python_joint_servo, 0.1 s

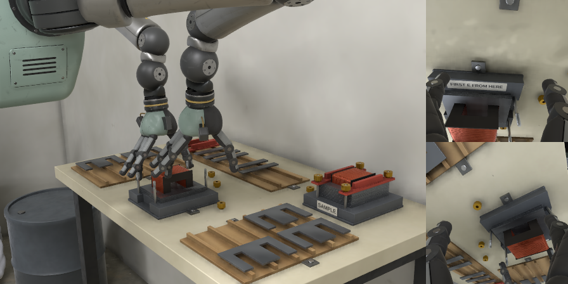R joints 97 39 -112 133 -66 -12 25, 372 -123 100, 6 13 -99, -91 41 0, 126, tips 0 -73 145, 23 101 131, 0 72 146, -23 101 131. L joints 89 30 -113 121 -62 -12 -2, 388 78 47, 1 -14 -99, 100 1 0, 126, tips 0 73 145, 23 -101 130, 0 -72 147, -23 -102 130. Torso joints 811. Base. Camera -221 -1081 470, 53 81 -27, 83 -55 -3
right.servo_j([1.687, 0.682, -1.955, 2.328, -1.149, -0.209, 0.434])
right.gripper.move(0.126)
right.move_thumb(0.000, -0.073, 0.145)
right.move_index(0.023, 0.101, 0.131)
right.move_middle(0.000, 0.072, 0.146)
right.move_ring(-0.023, 0.101, 0.131)
left.servo_j([1.558, 0.525, -1.972, 2.111, -1.078, -0.218, -0.043])
left.gripper.move(0.126)
left.move_thumb(0.000, 0.073, 0.145)
left.move_index(0.023, -0.101, 0.130)
left.move_middle(0.000, -0.072, 0.147)
left.move_ring(-0.023, -0.102, 0.130)
torso.move(0.811)
base.move(0.000, 0.000, 0.000)

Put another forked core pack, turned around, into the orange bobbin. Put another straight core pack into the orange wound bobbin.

right.servo_j([1.705, 0.703, -1.956, 2.324, -1.188, -0.219, 0.800])
right.move_thumb(0.000, -0.074, 0.145)
right.move_index(0.023, 0.103, 0.128)
right.move_middle(0.000, 0.071, 0.147)
right.move_ring(-0.023, 0.104, 0.128)
left.servo_j([1.566, 0.552, -1.965, 2.014, -1.060, -0.156, -0.154])
left.move_index(0.023, -0.103, 0.129)
left.move_middle(0.000, -0.071, 0.147)
left.move_ring(-0.023, -0.104, 0.128)
